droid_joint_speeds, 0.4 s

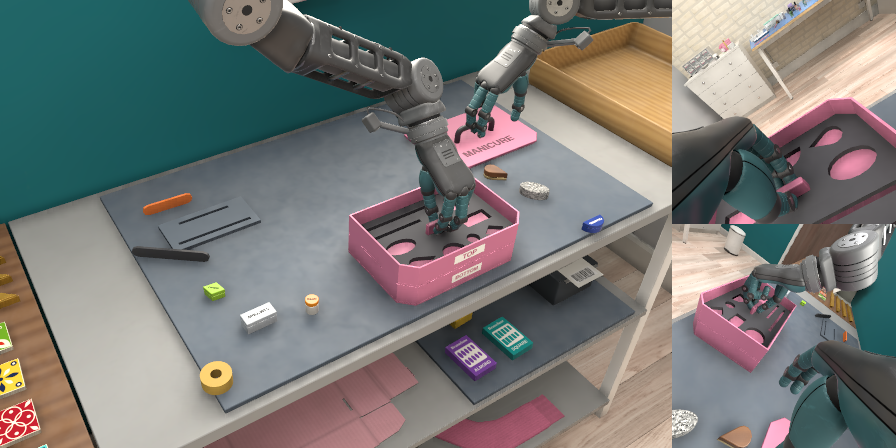R joints -24 29 -53 124 19 -57 -40, 99 22 887, 0 0 -100, -2 100 0, 73, tips 15 3 124, 24 91 126, 6 91 125, -10 40 66. L joints 14 63 -99 123 51 -64 -107, -31 250 837, -3 2 -100, 100 7 -3, 4, tips 15 -36 124, 24 -54 126, 6 -56 125, -10 -43 56. Torso joints 533. Base. Camera -688 843 1560, 66 -40 -64, -52 -86 0

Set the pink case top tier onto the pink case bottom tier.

[0.00, 0.00, 0.00, 0.00, 0.00, 0.00, 0.00, 0.24, 0.000, 0.000, 0.000, 0.000, 0.000, 0.000, 0.000, 0.000, 0.000, 0.000, 0.000, 0.000, 0.00, 0.00, 0.00, 0.00, 0.00, 0.00, 0.00, 0.81, -0.002, 0.033, 0.003, -0.001, -0.032, 0.003, 0.000, -0.024, 0.003, 0.000, 0.004, 0.009, 0.000, 0.000, 0.000, 0.000]
